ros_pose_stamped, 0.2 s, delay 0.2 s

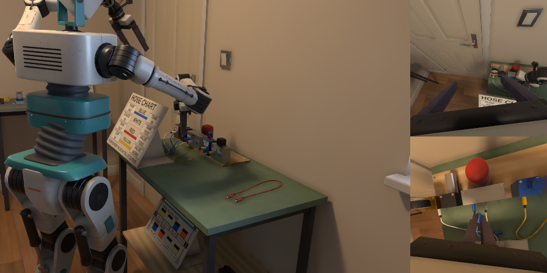R 564 -199 91, 20 8 -98, -77 -60 -21, 11. L 574 75 472, 58 -18 -80, -30 -95 0, 128. Base. Camera -953 -974 551, 88 38 -27, 41 -91 5
right_pose: {position: {x: 0.5642, y: -0.1994, z: 0.0906}, orientation: {x: -0.892, y: 0.438, z: -0.074, w: 0.080}}
right_gripper: {position: 0.0105}
left_pose: {position: {x: 0.5742, y: 0.0748, z: 0.4718}, orientation: {x: 0.936, y: -0.144, z: 0.317, w: 0.048}}
left_gripper: {position: 0.1280}
base: {forward: 0.0000, left: 0.0000, turn_left: 0.000}

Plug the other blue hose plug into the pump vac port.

right_pose: {position: {x: 0.6200, y: -0.1350, z: 0.0575}, orientation: {x: -0.937, y: 0.310, z: -0.101, w: 0.121}}
right_gripper: {position: 0.0000}
left_pose: {position: {x: 0.5742, y: 0.0749, z: 0.4714}, orientation: {x: 0.936, y: -0.144, z: 0.316, w: 0.048}}
